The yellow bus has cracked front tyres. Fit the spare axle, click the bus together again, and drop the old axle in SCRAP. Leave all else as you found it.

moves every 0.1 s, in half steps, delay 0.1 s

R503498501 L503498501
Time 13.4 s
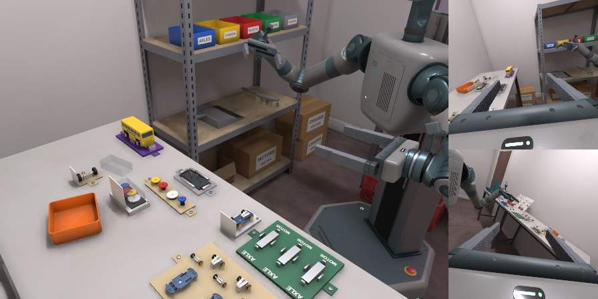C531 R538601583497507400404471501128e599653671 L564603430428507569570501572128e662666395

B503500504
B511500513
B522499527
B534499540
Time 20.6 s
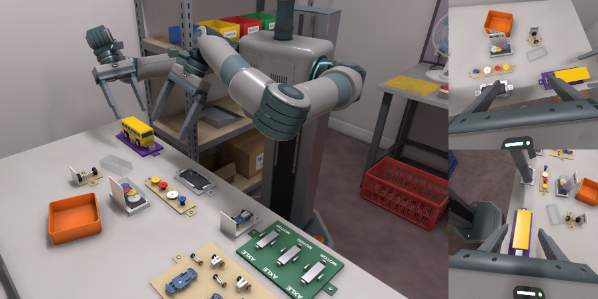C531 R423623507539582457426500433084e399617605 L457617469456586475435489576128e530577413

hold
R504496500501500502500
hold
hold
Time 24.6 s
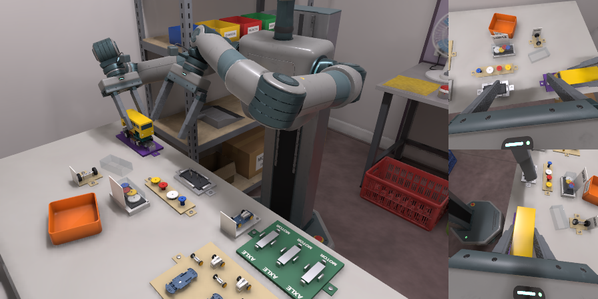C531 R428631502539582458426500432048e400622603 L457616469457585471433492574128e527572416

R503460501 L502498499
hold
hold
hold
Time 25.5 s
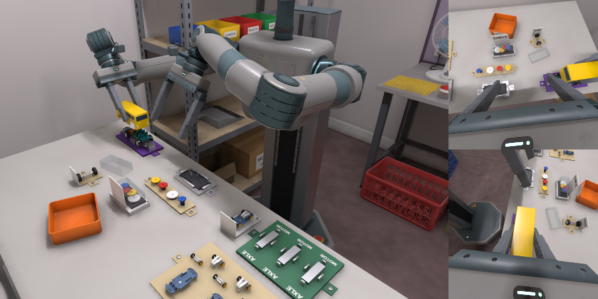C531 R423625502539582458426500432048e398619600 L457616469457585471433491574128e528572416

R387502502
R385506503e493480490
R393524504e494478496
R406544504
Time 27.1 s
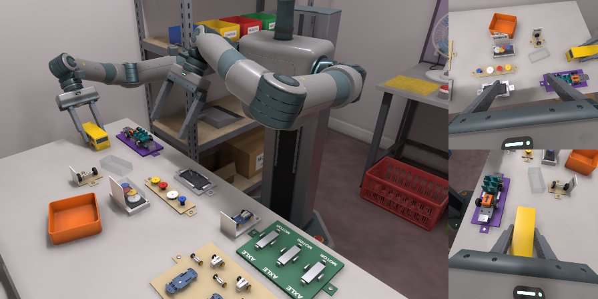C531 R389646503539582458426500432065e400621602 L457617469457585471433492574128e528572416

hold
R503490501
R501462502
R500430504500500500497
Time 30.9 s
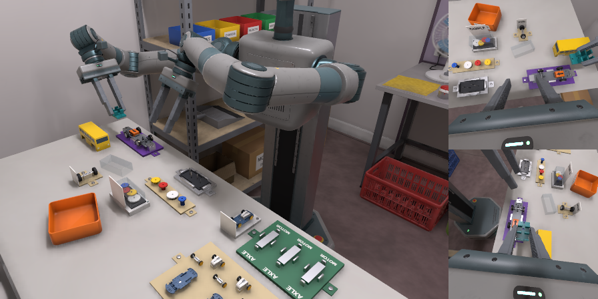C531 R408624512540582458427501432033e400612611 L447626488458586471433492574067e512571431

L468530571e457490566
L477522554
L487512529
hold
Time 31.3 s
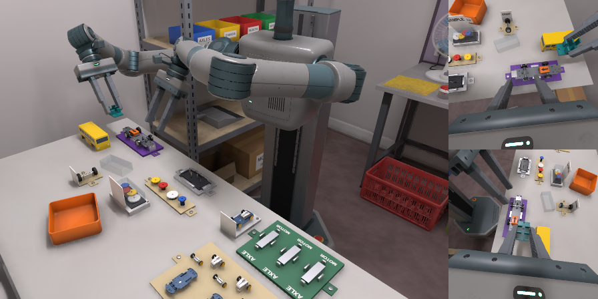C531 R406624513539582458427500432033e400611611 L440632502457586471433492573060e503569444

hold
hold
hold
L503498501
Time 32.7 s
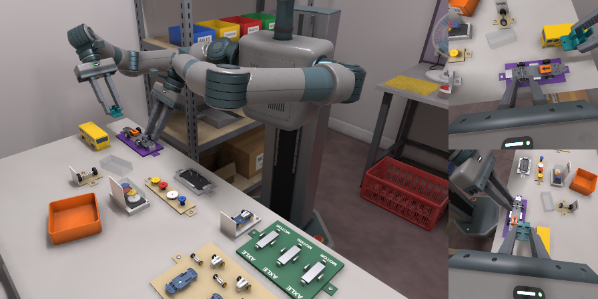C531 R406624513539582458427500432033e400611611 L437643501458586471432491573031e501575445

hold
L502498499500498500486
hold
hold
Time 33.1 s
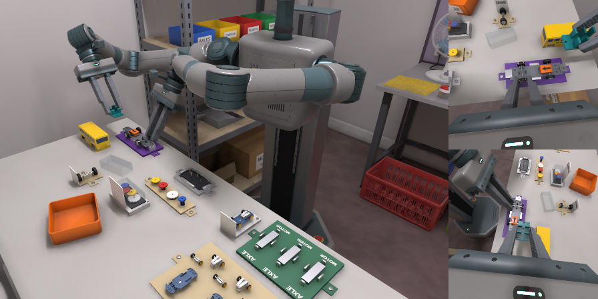C531 R406624513539582458427500432033e400611611 L436643501458586470432491572023e501576445

hold
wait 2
L503478501
L504460496
L516452470499506498500
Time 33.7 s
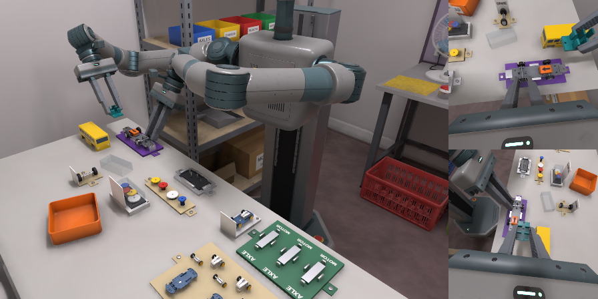C531 R406624513539582458427500432033e400611611 L436641501458586470431491572023e501576445

L530460438496512497500
L542474408494518496500
L550488393493522495500
L552500385492524493500
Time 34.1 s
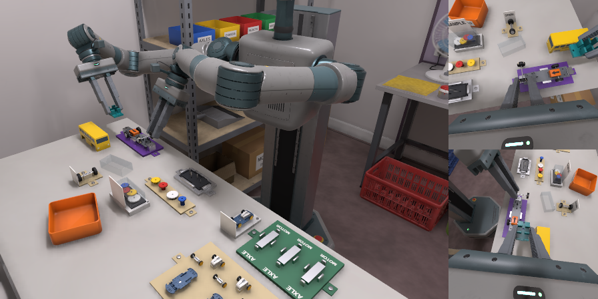C531 R406624513539582458427500432033e400611611 L441635489457586472437494578023e508571436

L552512389492524493500e589506409
L538536419493516495500e564518435
L524558453496508497500
L512558483
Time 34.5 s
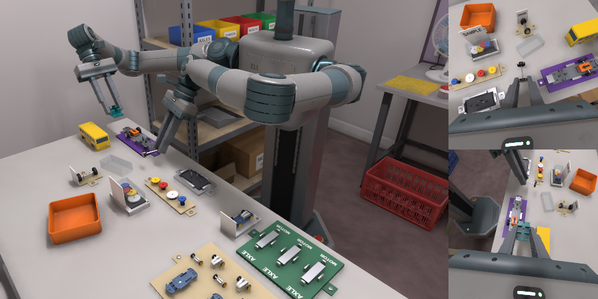C531 R406624513539582458427500432033e400611611 L449639471456586474448500585023e524572419

L504542496
L503522501
R504496500
hold
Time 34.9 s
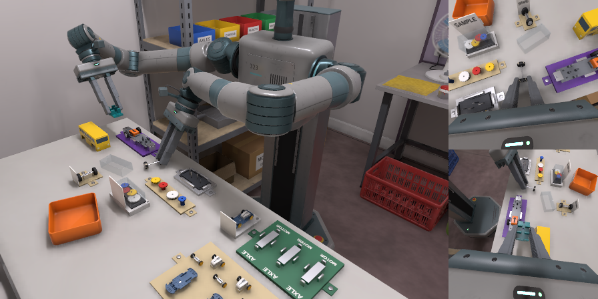C531 R406624513539582458427500432033e400611611 L450647470457586474448500585023e525578417

hold
hold
L503498501500500500513
hold
hold
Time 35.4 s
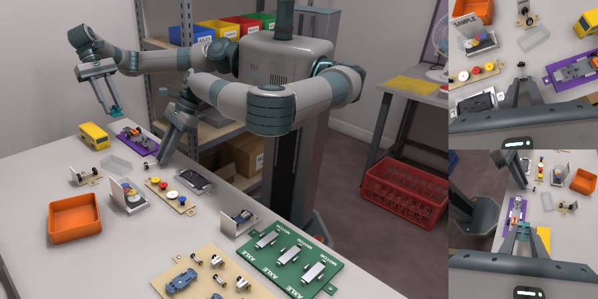C531 R406624513539582458427500432033e400611611 L450647470457586474448500585036e524578417

hold
L504480500
L504450500
L487432495501498502500
L456434488503494501500
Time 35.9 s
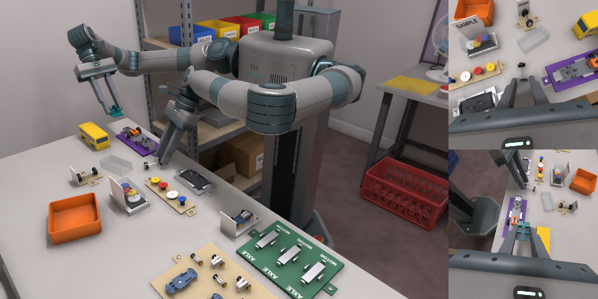C531 R406624513539582458427500432033e400611611 L450643470457586474448500585036e525576417

L424456477504488503504
L401476471504486504500e468496529
L392494466504486504500
L388500464505486506500
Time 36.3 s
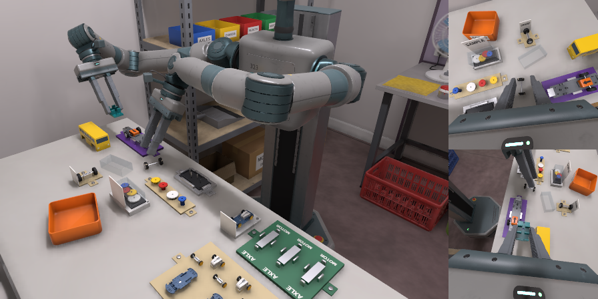C531 R406624513539582458427500432033e400611611 L438635467457586473443498582040e522572421

L388502464505486506503
L391500465504486507500
L403500470504488507500
L423500475501490506500
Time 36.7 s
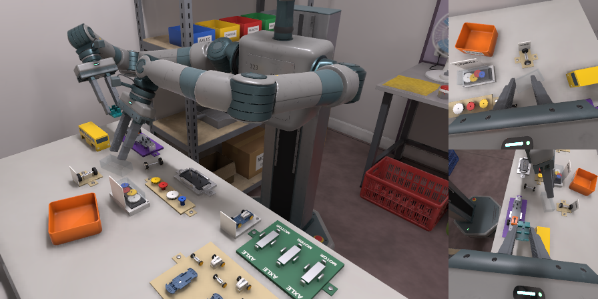C531 R406624513539582458427500432033e400611611 L418635461458586472436494577043e514575428

L449500483500492504500
hold
hold
hold
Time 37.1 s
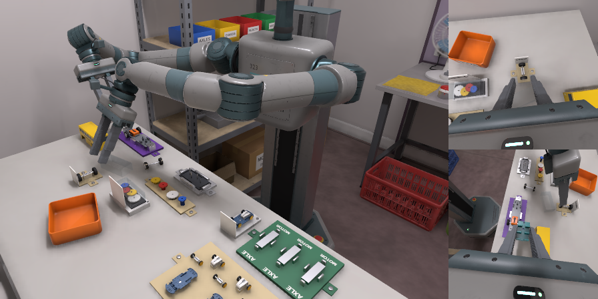C531 R406624513539582458427500432033e400611611 L407635457458586471432492573043e509577434

hold
hold
hold
hold
L496518497501500502495
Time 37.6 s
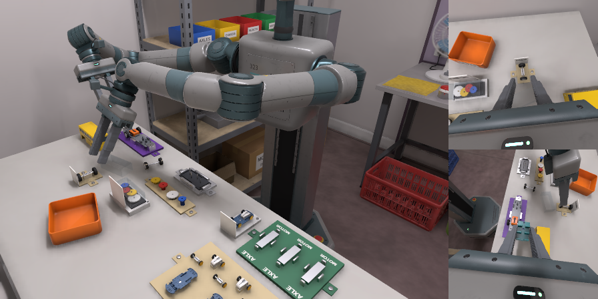C531 R406624513539582458427500432033e400611611 L406635457458586470432492573043e509577434

L490538494501500502492
L489546492
L492538493500500500500
L496528496
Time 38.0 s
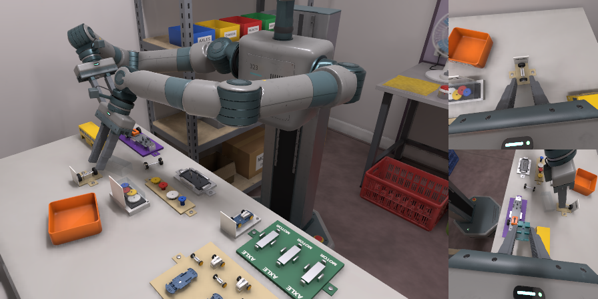C531 R406624513539582458427500432033e400611611 L405642456457585471432491573035e508581434

L499522498
L500514500
hold
hold
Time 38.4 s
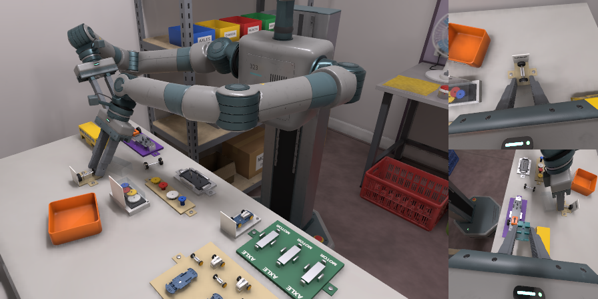C531 R406624513539582458427500432033e400611611 L404646456457586471432491573035e507584434

hold
L504498500500500500482
hold
hold
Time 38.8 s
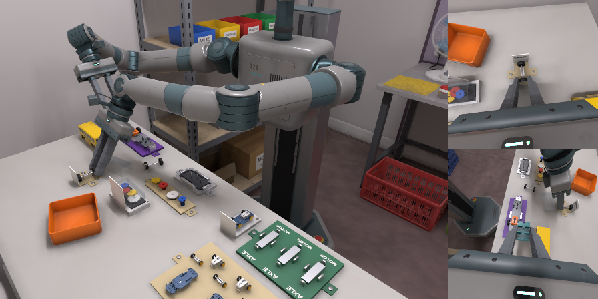C531 R406624513539582458427500432033e400611611 L404646456457586471432491573023e507584434

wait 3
L505482502
L507462505
L514436515
L524424531
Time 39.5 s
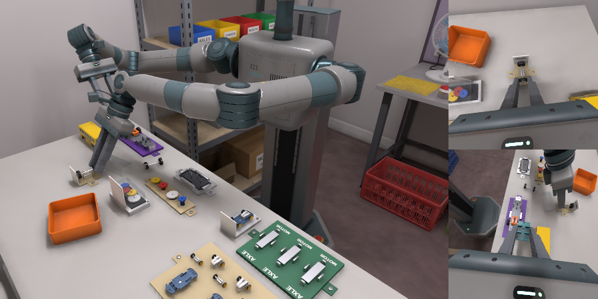C531 R406624513539582458427500432033e400611611 L404642456457586471432491573023e508583434

L544436557
L560456580
L571480594
L574492600502498499500e491478518
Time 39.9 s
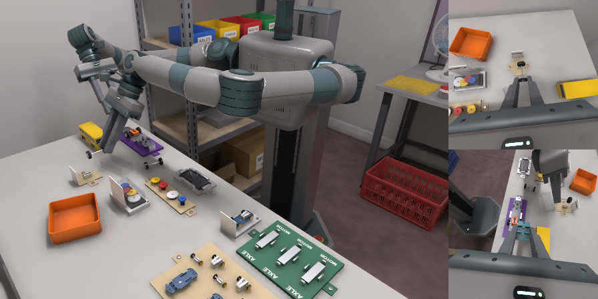C531 R406624513539582458427500432033e400611611 L412632467457585471432491573023e509575434

L575498601
L575498603501498497500
L575500601
L573504598
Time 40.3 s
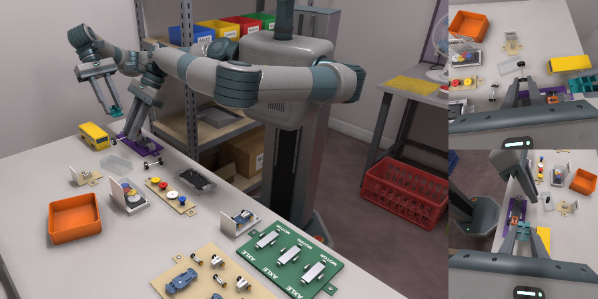C531 R406624513539582458427500432033e400611611 L425631485457585470432491572023e507571437

L565518586
L552532570
L535538543
L517536521
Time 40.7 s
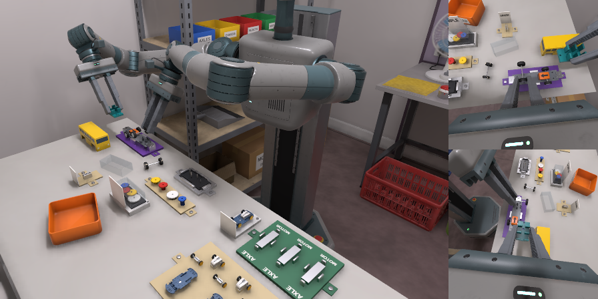C531 R406624513539582458427500432033e400611611 L436635500458586470431491572023e503571444

L507522505
hold
hold
L503498501
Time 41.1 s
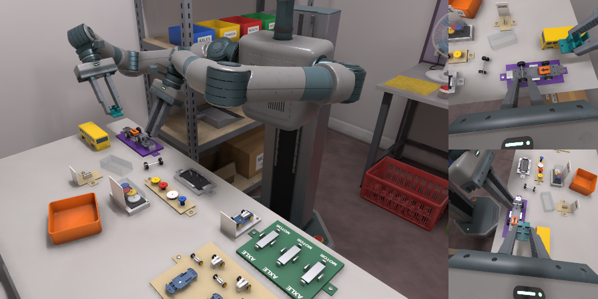C531 R406624513539582458427500432033e400611611 L437639501458586471431491572023e502574445

hold
L503500501
L502506499500498500500
L502512499
L502518499
L503518501
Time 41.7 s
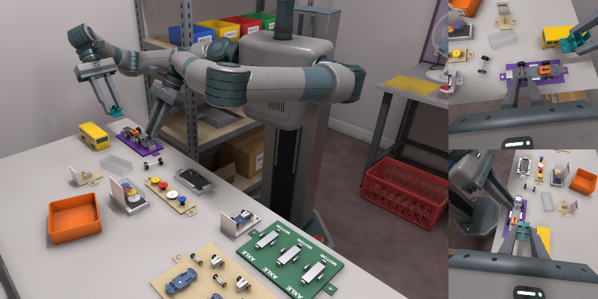C531 R406624513539582458427500432033e400611611 L437641501459586470431491572023e501575445

hold
hold
L503500501
hold
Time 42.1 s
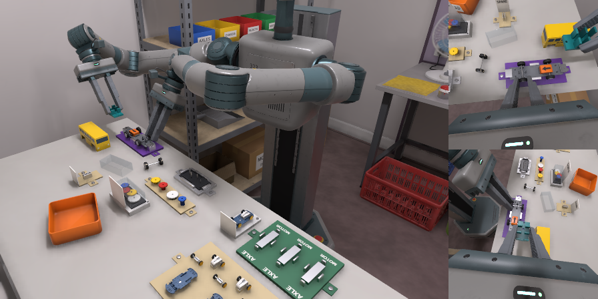C531 R406624513539582458427500432033e400611611 L437643501458586470431491572023e501576445

hold
L503498501500500500510
L503498501500500500508
L504494500
L508474503
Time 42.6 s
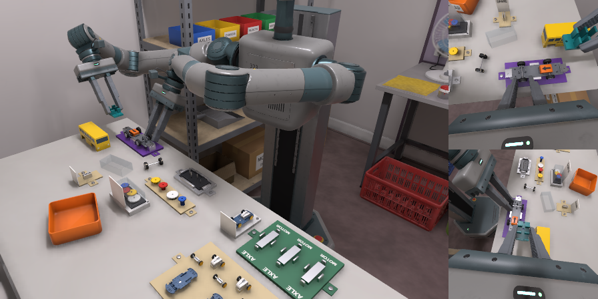C531 R406624513539582458427500432033e400611611 L437643501459586470431492572031e501576445

L515452499500500500505
L526452476499506498500
R506498499 L538466446496512497510
R527502487 L546484417494518496500
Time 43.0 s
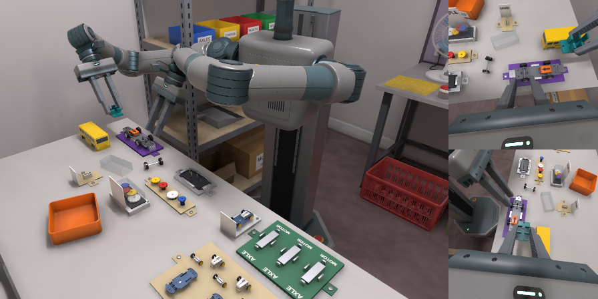C531 R406624513539582458427500432033e400611611 L439637499458586471432492573042e503573444

R551506473 L550494402494520496505
R574510461 L551500399494520496500e580494409
R586510453 L549502405494520496503
R592514452 L542500422494516496500
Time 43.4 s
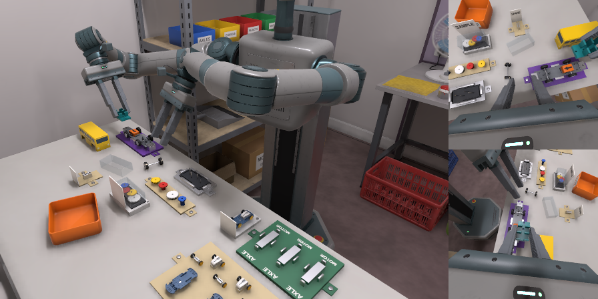C531 R415625508539582458427500432033e400613608 L448636482457586473442496581050e515571428

R591520453 L531500440494512496500
R568534466 L519500466496508497500
R539546481
R517546494
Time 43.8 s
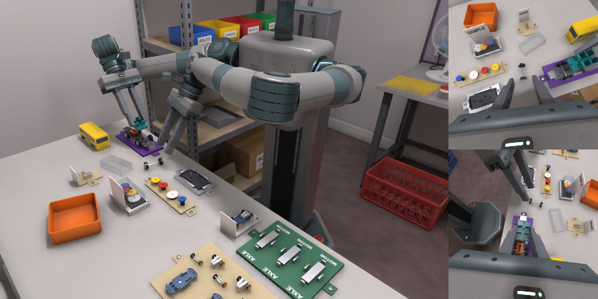C531 R429630500539582458427500432033e398618601 L453636472456586474448500586050e526571418

R506536499
R503520501
R503508501500500500500
R503500501
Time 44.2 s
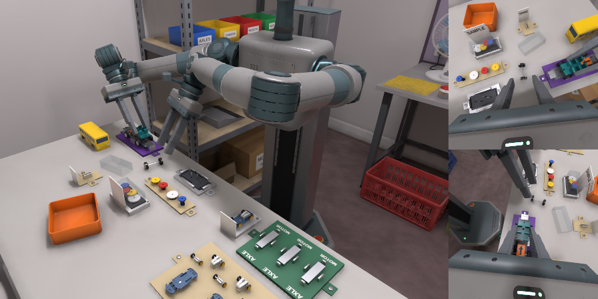C531 R430637499539582458427500432033e400621602 L453636472456586474448500586050e526571418

hold
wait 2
R502502499
R500508500500498500500
R500512500
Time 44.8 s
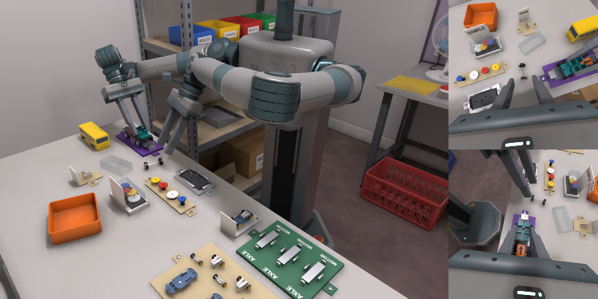C531 R430637499539582458427500432033e400621603 L453636472456586474448500586050e526571418

R500512500
R503508501
hold
hold
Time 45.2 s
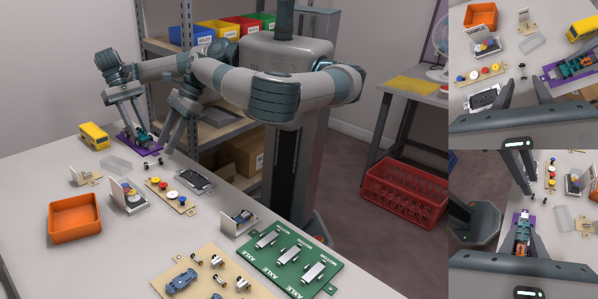C531 R430639499540582458427500431033e400622603 L453636472456586474448500586050e526571418

hold
R502500499500500500514
hold
hold
hold
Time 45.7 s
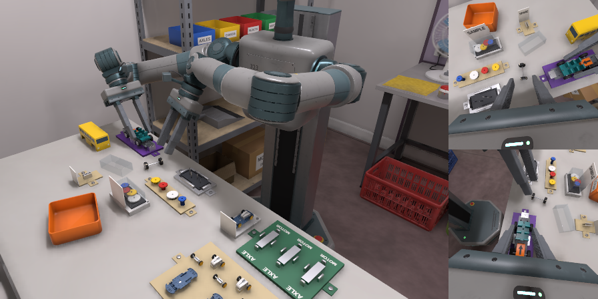C531 R430639499540582458427501431047e400622603 L453636472456586474448500586050e526571418

hold
hold
R500468504500500500506 L496518496500500500489
R491442509500500500514 L490538494500500500486
R461436512 L489546492
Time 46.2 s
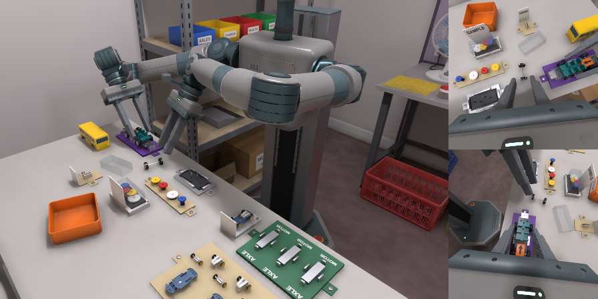C531 R430637500540582458427500431061e400621603 L452638472456586473448500586036e526571418

R432450516500500500507 L493538495
R406470517 L496530496
R396488520500500500507 L497524499
R391498518501502502500 L500514500
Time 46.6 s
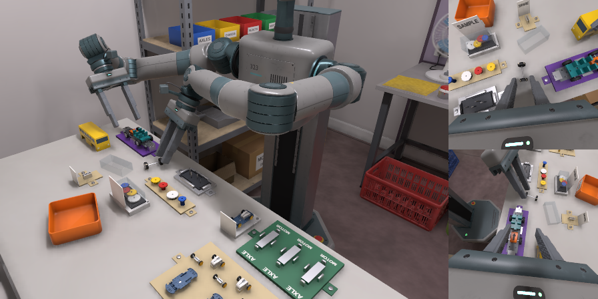C531 R416629503540581458427501431076e399617603 L450645470456586474448500586036e525577417

R391500518501502502506 L502506499500500500481
R393500517 L503500501
R399502516501502502503
R417502512
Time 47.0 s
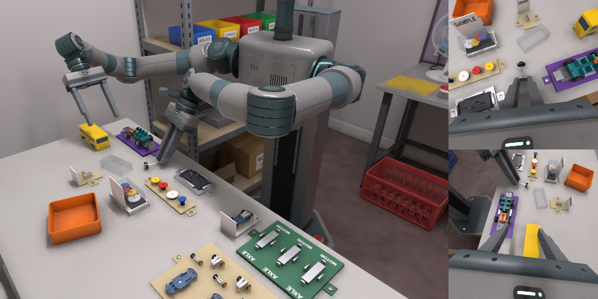C531 R396629506540581458427501432084e398616602 L450647470456586473448500586023e525579417

R438500510
R467500505
R487498502
hold
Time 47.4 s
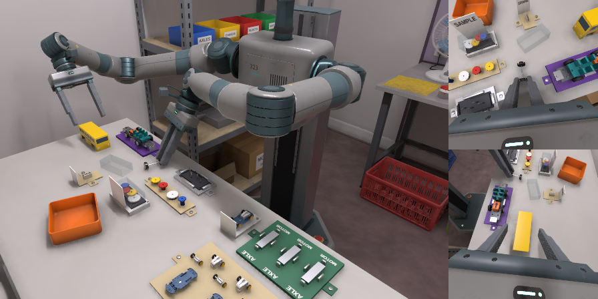C531 R386629507540581458427501432084e397615600 L450647470456586473448500586023e524578417

hold
hold
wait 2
R508526494499500503489 L503476501
R515554486498500501484 L503454501e505468502
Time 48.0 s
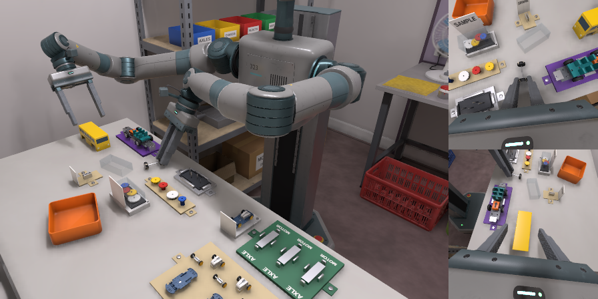C531 R386629507539582458426501432084e397615599 L450647470456586473448500586023e524579417

R519568484 L503436501e506458504
R519560484500500500500 L503434501e508458503
R516550488 L504440500e508462503
R514540488 L504450498
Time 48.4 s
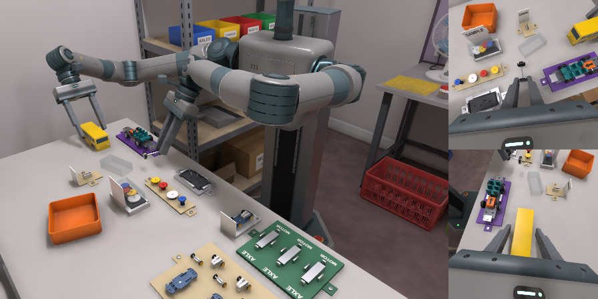C531 R388641504539582458426500432068e399619601 L450636471456586474448500586023e526572418

R508524494 L502468499
hold
hold
R503498501
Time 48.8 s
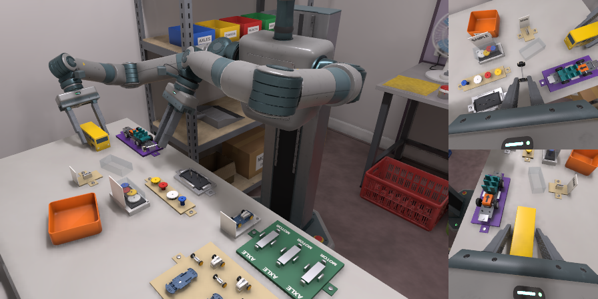C531 R389645503539582458427500432068e400621602 L450631471456586474448500586023e527568418

R503498501500500500460 L504498500
R503498501500500500460
R503496501500500500460
R503496501500500500490
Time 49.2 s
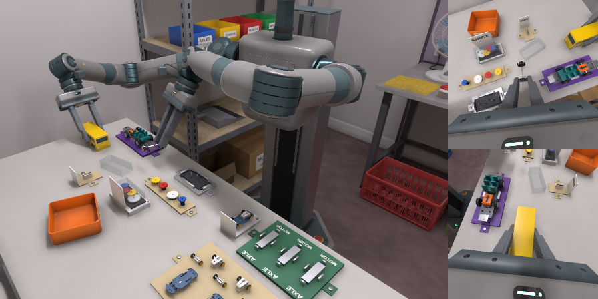C531 R389645503539582458427500432047e400621602 L450631470456586474448500586023e527568418

R503496501500500500490
R503498501500500500490
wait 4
R502462499 L489474478
R506426499 L475450454
R521396498 L459436426
R546396498 L451440410500500500500
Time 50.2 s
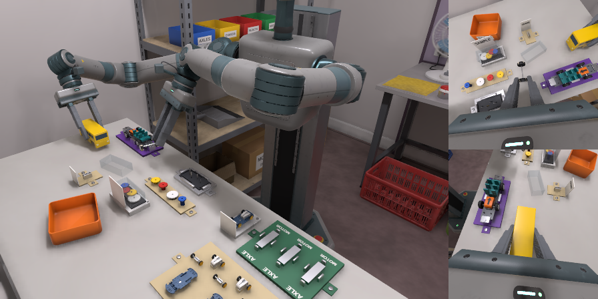C531 R389640503539582458426500432048e399619601 L448627467457586473448500586023e528566417

R580422499 L443458399502502499500
R606456499 L438478392502504499500
R626480498499498498500 L436492389501504497500
R631492498 L435498387501504497500
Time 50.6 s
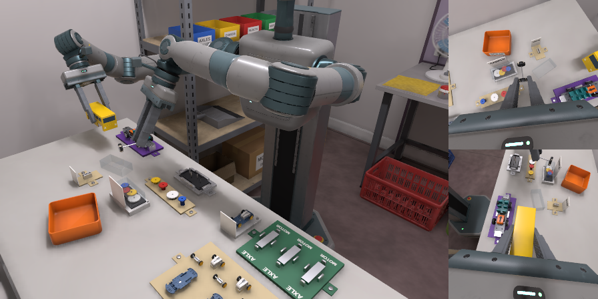C531 R401626503538582458426500432048e398615600 L438619450458587475449500586023e533566414

R626508498 L436498389502504499500
R613526498501498497500 L436500389502504499500
R577542498 L436502389500504500500
R538550499 L437508391499504498500
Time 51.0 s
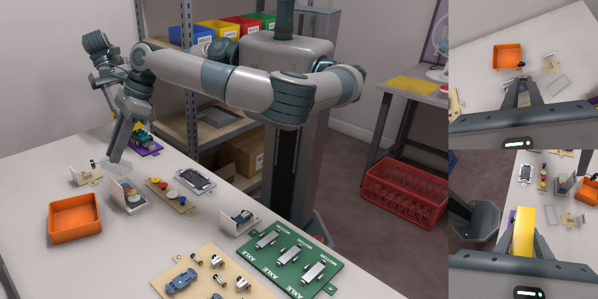C531 R423627502539582458427500432048e398616602 L426619429459589478451499587023e532570413

R512538501 L442532401499504498500
L449554416
L465564437
L480560459
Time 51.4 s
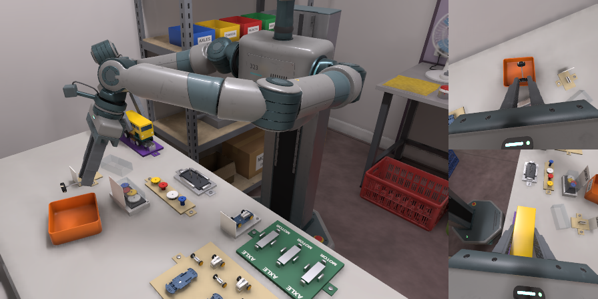C531 R427634502540582459427501432048e400619605 L415624411461590480454499589023e526575417

L491538482
hold
hold
hold
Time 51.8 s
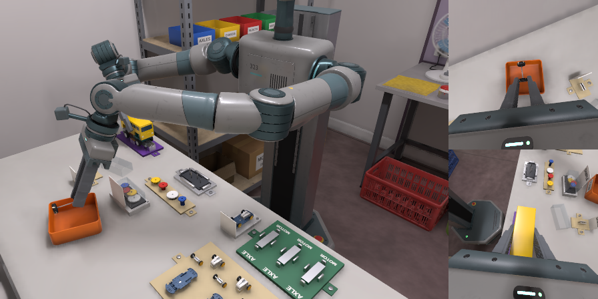C531 R427634502540582459427501432048e400619605 L412633405460589479454500589023e524580417

hold
R504508498
R504518498
R504524500
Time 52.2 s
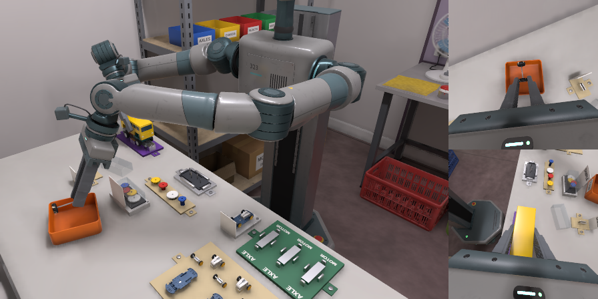C531 R427634502540582459427501432048e400619605 L411633406460589479454500589023e524580417

R503520501
R503518501
R503514501
R503510501
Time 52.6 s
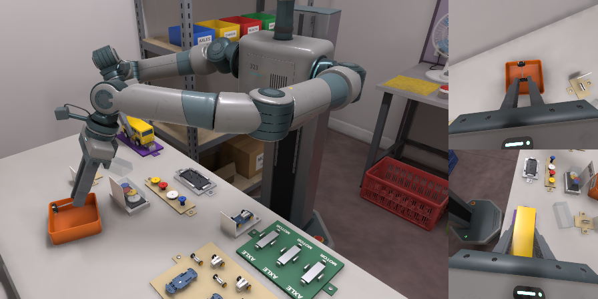C531 R428639502540582459427501432048e401620606 L411633406460589479454500589023e524580417

hold
hold
hold
R502510499
R502518499
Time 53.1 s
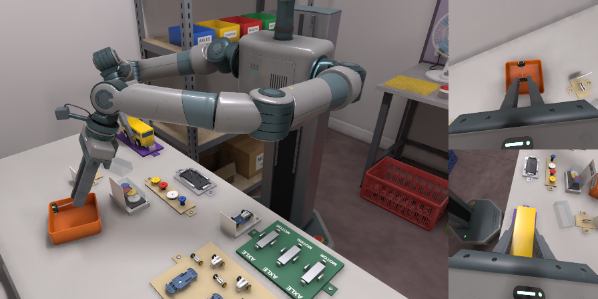C531 R428640502540582458427501432048e401620607 L412633406460589479454500589023e524580418

R502526499
R503532501
hold
hold
